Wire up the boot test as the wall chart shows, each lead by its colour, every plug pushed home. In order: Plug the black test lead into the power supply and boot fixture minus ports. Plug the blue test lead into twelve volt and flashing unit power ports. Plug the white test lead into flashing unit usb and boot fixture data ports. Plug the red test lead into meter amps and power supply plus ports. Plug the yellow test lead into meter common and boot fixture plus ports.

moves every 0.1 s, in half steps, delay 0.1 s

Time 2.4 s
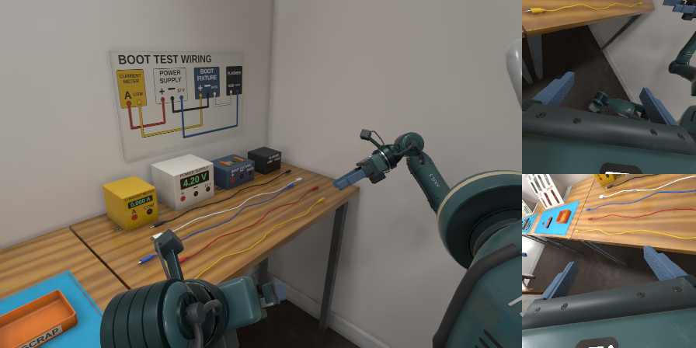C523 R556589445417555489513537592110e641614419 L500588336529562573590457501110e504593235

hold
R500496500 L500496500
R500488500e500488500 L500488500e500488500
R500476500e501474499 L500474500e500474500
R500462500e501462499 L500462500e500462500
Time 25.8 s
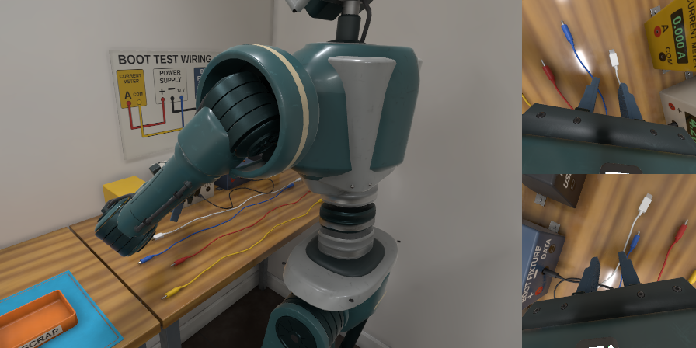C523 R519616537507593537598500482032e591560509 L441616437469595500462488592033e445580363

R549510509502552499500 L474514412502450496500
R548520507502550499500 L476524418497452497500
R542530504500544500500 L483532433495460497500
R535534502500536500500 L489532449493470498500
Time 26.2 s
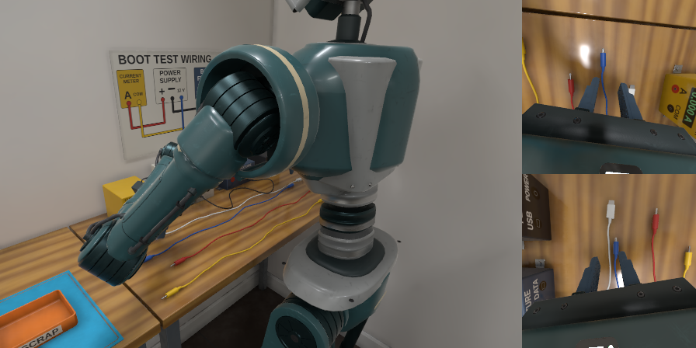C523 R528619538518593533587500451032e592560509 L437619421473596492435488575033e446582352

R521524500500522500500 L494520471496482498500
hold
R500500500
hold
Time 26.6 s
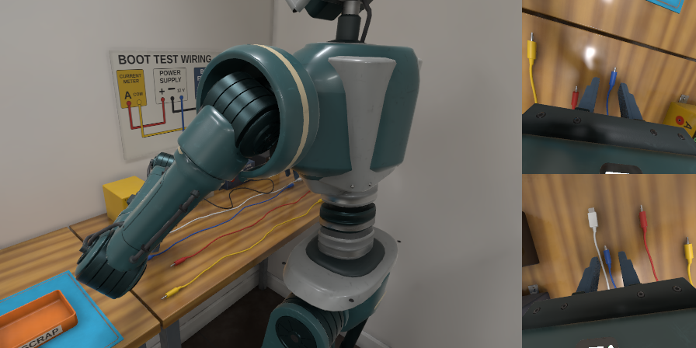C523 R533623539524593529577500436032e593562508 L435624414476596486424491565033e448583348

hold
L500500500
R500504500500500500490 L498504501498500501490
R498510501 L496510501494500499500
R497522503500498500500 L491520502489498499500
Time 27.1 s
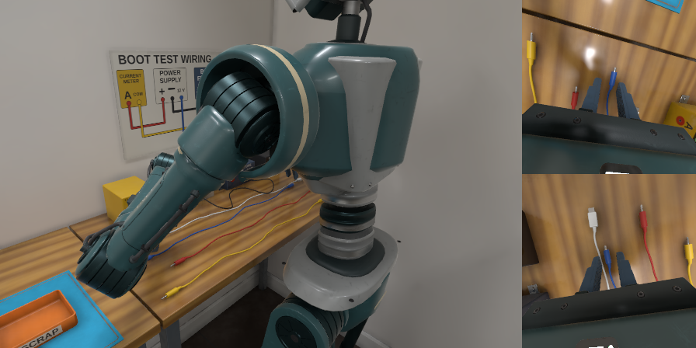C523 R533624539524593529577500436022e593562507 L435624415476596484425492565023e448583349

R495532507 L485530504483496501500
R497538505 L484534506483496501500
R497534505 L487532503487496500500
R498526501 L493526501492498499500
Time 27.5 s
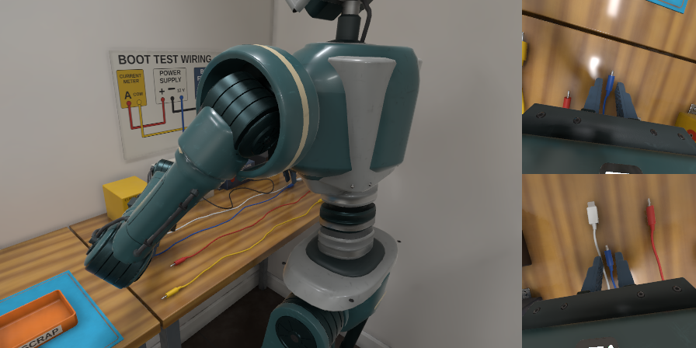C523 R532631540523593529578500437022e591565506 L432631415476593473423499563023e448583355

R498518501 L496520501
R500516500 L498516501
R500514500 L500514500
R500512500 L500510500
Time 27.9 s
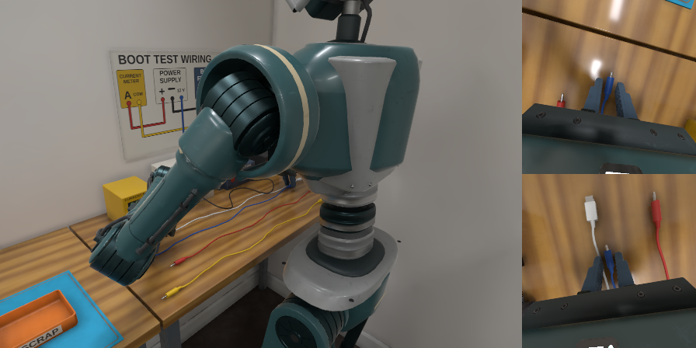C523 R532634540523593529578501437022e590566506 L431634415476593471423500563023e448584356

hold
hold
R500510500499498498479 L501504502500500500477
hold
hold
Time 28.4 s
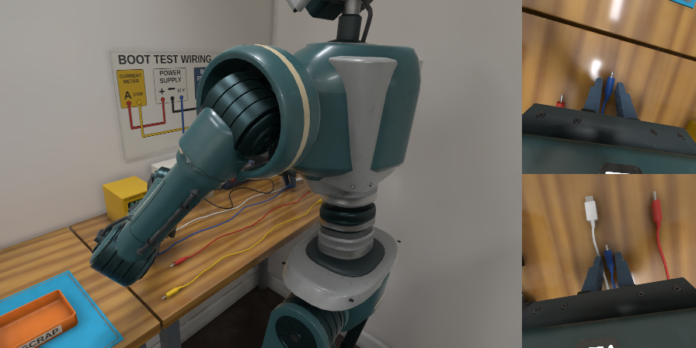C523 R532634540523593530578501437018e590566506 L432635415476593471423500563019e449584356

hold
L497504503
hold
R506504498 L498498504501502502500
R506494498497498497500 L498488507504504502500
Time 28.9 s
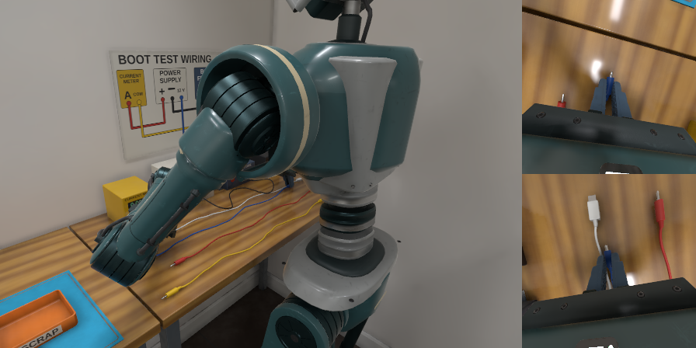C523 R531634541522593531578502438011e590566506 L432635415477593471423500563011e449584356

R506476501499494496500 L503468513510508502500
R504452507501486494500 L510448521514516501500
R504440515502476493500 L518434534518526503500
R507444520504466489500 L527428551517536504500
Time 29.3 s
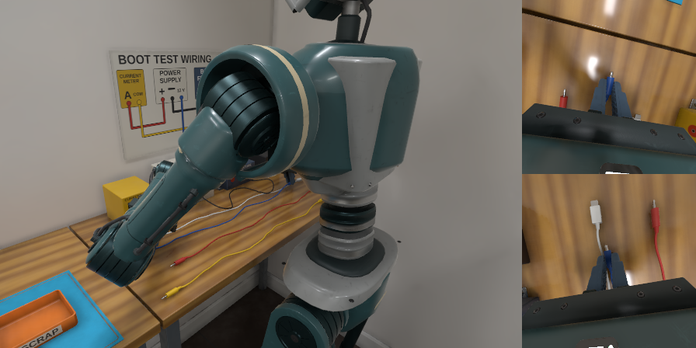C523 R532629541523592531581499442011e591564507 L433629418474594478427495568011e447583355

R511452525504458486500 L540428563515544506500
R512458527504452483500 L547428572515550508500
R510464531506448485500 L550436578513550510500
R510472534506446485500 L552446584512550508500e499492555
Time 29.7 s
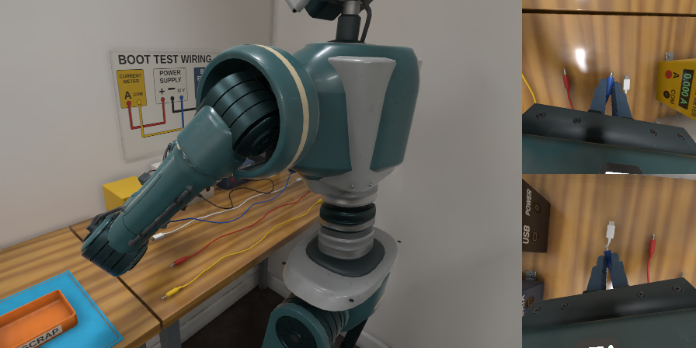C523 R534618546521589541594493467011e595557509 L440614430466594499451483585011e444580359

R510484536506448485500 L554464593508550509500
R508494540506448485500 L556486602505548512500
R505500543507446484500 L555502610503548513500
R506504545506448482500 L554510611500548513500
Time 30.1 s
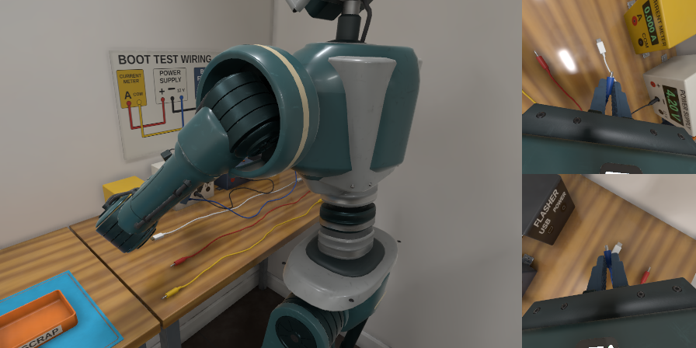C523 R536614553512584552598483504011e601550510 L451606449462591517485475596011e445578373

R505510540504448483500 L552518613500548513500
R502514540506448485500 L550528610503548510500
R501522538506446485500 L544544606508550509500
R497530537506446485500 L537560600509552508500
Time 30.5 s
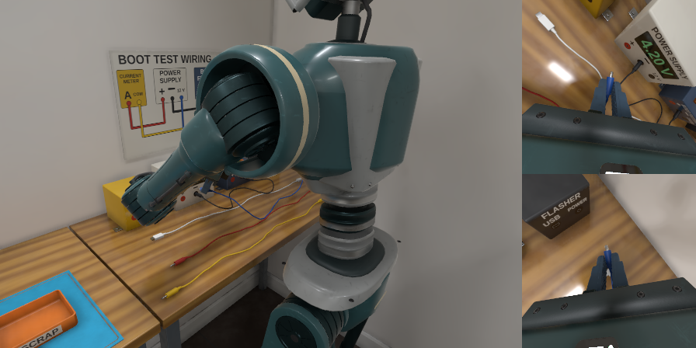C523 R536616562501581559587470539011e604546510 L462609472462587531521475595011e449575389

R495534535506450485500 L529568593509552508500
R491534533504456486500 L521566584509546505500
R487530529502466490500 L510556568508534504500
R484524521502482496500 L498540544506518501500
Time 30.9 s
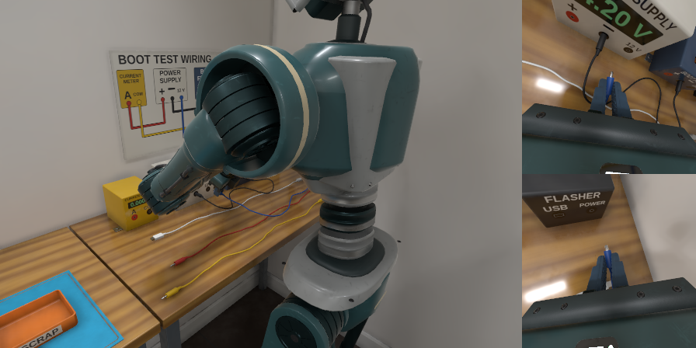C523 R535623569488579560564460565011e604546510 L469622492471583548554473580011e454574396

R489514512502492499500 L492524522503508500500
R494506505 L494510508
hold
hold
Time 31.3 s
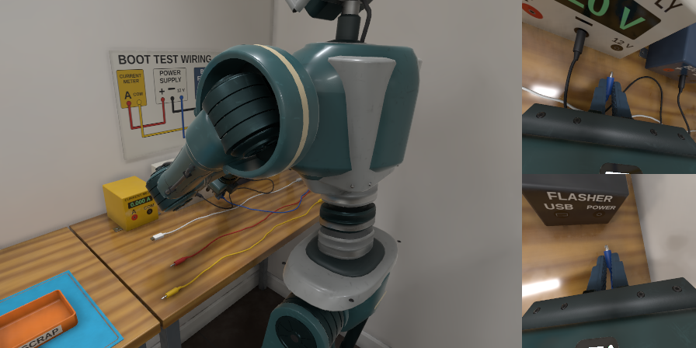C523 R533626573484578560558458570011e602549510 L468627498475581553561471574011e457573399

L499500498500500500500
R498498501499502498500 L497500500499500498500
R494498505497502497500 L493500504497502497500
R483498511495504494500 L486498512494504492500
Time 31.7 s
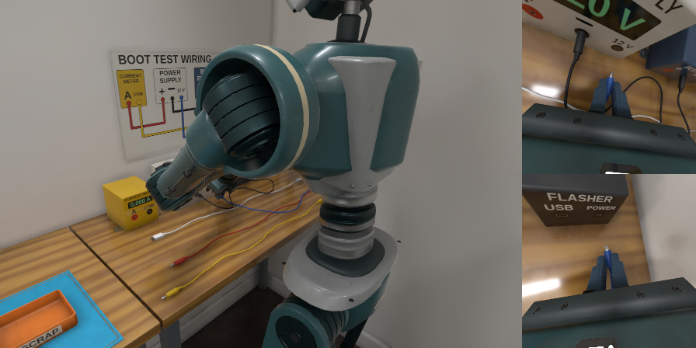C523 R533626573485579560558458570011e602549510 L468627498475582552561471574011e457573399

R474498519492506491500 L477496516490506488500
R467498523492508491500 L474496519487506485500
R465498524492508491500 L474496519490506485500
R470498520494506492500 L480496517494504490500
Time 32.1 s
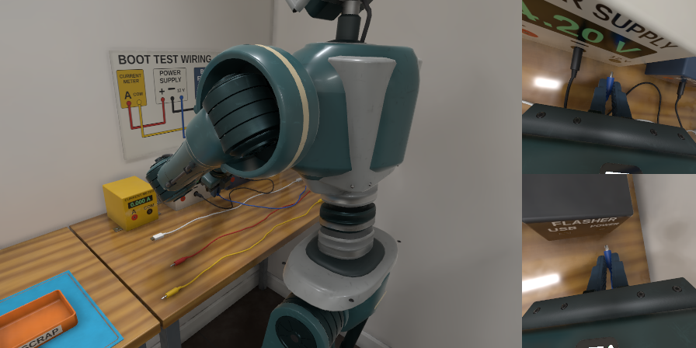C523 R527626577492582556558458569011e594552512 L463627502485587547561471573011e456570402

R479498518 L482496513
R485498513500502497500 L486498509
R488498510 L489498509
R491500508500500500500 L491500508
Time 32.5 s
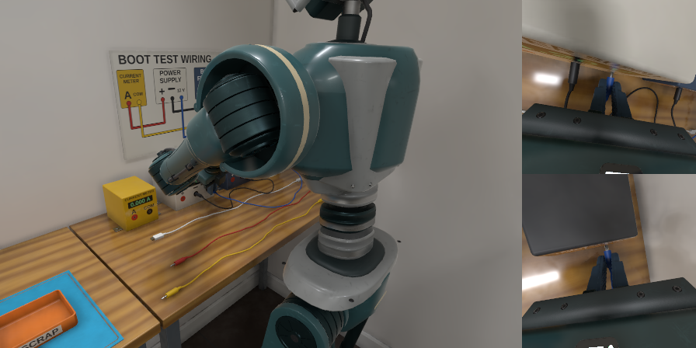C523 R523625580497584555559457569011e586555513 L461626504489588545562470573011e456567405

R494500505
hold
hold
R495500504 L492500506
R492498506 L489500509
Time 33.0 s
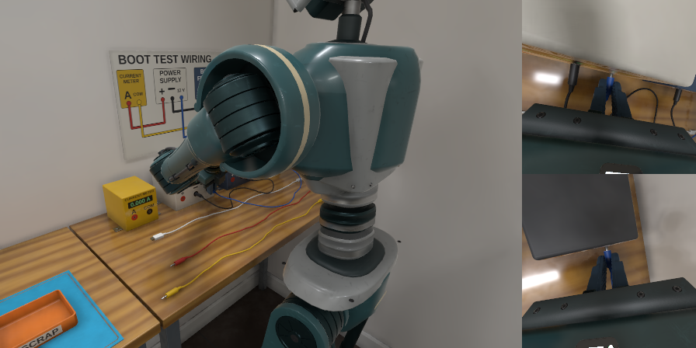C523 R522625580497584554559457569011e585555513 L460626504489589545561471573011e457566406

R489498509503498503500 L486498512503500503500
R485496513 L483498514
R483496514504500505500 L482496515504500505500
R482496515 L480496517
